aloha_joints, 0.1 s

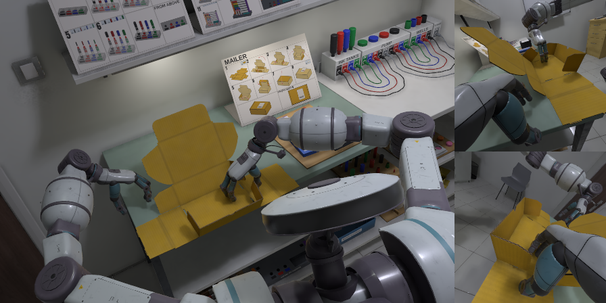R joints 125 36 -93 95 113 -57 -44, 727 14 823, 0 0 -100, -11 99 0, 72, tips 22 12 153, 30 104 154, 5 104 154. L joints 111 53 -68 64 120 -89 -59, 804 397 844, -25 -12 -96, -28 96 -5, 72, tips 21 -12 153, 30 -105 155, 6 -104 154. Torso joints 280. Base. Camera -270 260 1879, 75 -15 -64, -29 -95 -11
[1.940, 0.923, -1.195, 1.111, 2.097, -1.562, -1.025, 0.61, 0.021, -0.012, 0.153, 0.030, -0.105, 0.155, 0.006, -0.104, 0.154, 2.180, 0.623, -1.631, 1.666, 1.981, -0.999, -0.777, 0.60, 0.022, 0.012, 0.153, 0.030, 0.104, 0.154, 0.005, 0.104, 0.154, 0.280, 0.000, 0.000, 0.000]

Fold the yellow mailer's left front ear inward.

[1.909, 0.926, -1.189, 1.175, 2.090, -1.519, -0.985, 0.61, 0.021, -0.012, 0.153, 0.030, -0.104, 0.155, 0.005, -0.104, 0.154, 2.183, 0.613, -1.646, 1.662, 1.966, -1.008, -0.768, 0.60, 0.022, 0.012, 0.153, 0.030, 0.101, 0.155, 0.005, 0.107, 0.156, 0.280, 0.000, 0.000, 0.000]
